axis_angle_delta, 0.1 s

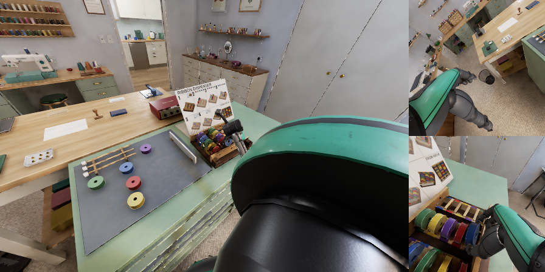R 363 -582 85, 38 -8 -92, -20 -98 0, 33, tips 15 13 125, 15 77 126, 6 45 62, -10 43 56, -22 41 51. L 396 451 455, 0 0 -100, -100 0 0, 96, tips 15 12 123, 21 -106 124, 4 -106 125, -13 -107 122, -28 -104 102. Base. Head -48 37. Camera 102 -65 562, 50 -59 -63, -74 -67 4

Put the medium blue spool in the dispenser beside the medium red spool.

right position: 0.1 0.0 -0.8; rotation: 0.17 -0.98 -0.14 0.2; gripper: 1.8; thumb: 0.1 1.2 -0.1; index: 0.2 -1.2 -0.1; middle: 0.0 0.0 0.0; ring: 0.0 0.0 0.0; little: 0.0 0.0 0.0
left position: 0.0 0.0 0.0; rotation: -0.45 -0.01 -0.89 0.2
base: 0.0 0.0 0.0
